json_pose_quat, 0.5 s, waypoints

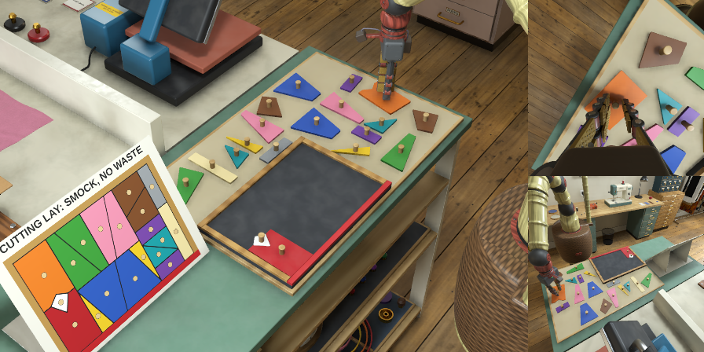R 632 -215 45, 0 -1 -100, -65 76 -1, 25. Base. Camera -300 1231 1354, 50 -52 -69, -73 -69 -1
{"arm": {"position": [0.632, -0.215, 0.045], "rotation": [0.000, 0.349, -0.937, 0.003], "gripper": 0.025}, "base": [0.000, 0.000, 0.000]}

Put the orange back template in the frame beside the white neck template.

{"arm": {"rotation": [-0.001, 0.348, -0.937, 0.003], "gripper": 0.000}}
